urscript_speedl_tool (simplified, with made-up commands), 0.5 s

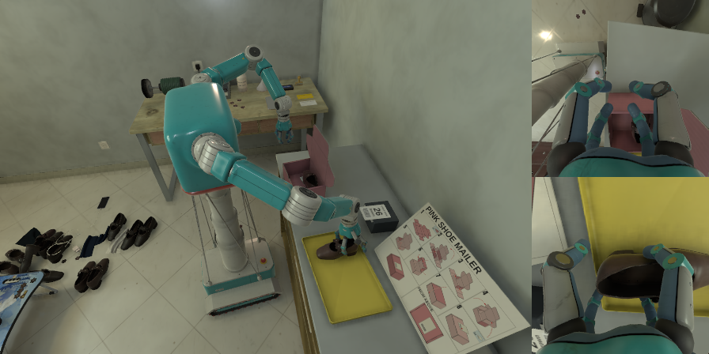R 287 975 639, 15 98 -15, -76 21 61, 93, tips 0 -59 124, 48 0 123, 0 48 123, -45 0 123. L 46 850 1238, 1 100 0, 54 0 84, 37, tips 0 25 123, 25 0 123, 0 -25 123, -25 0 123. Base. Camera 1842, -4 67 74, 100 6 0

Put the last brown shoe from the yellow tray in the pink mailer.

right: speedl(in_tool([0.000, 0.000, 0.000, 0.00, 0.00, 0.00]), a=5)
right: rq_move(64)
right: set_thumb([0.000, 0.000, 0.000])
right: set_index([0.005, 0.000, 0.000])
right: set_middle([0.000, 0.009, 0.000])
right: set_ring([0.013, 0.000, 0.000])
left: speedl(in_tool([0.000, 0.000, 0.000, 0.00, 0.00, 0.00]), a=5)
left: rq_move(181)
left: set_thumb([0.000, 0.000, 0.000])
left: set_index([0.000, 0.000, 0.000])
left: set_middle([0.000, 0.000, 0.000])
left: set_ring([0.000, 0.000, 0.000])
set_base([0.000, 0.000, 0.000])
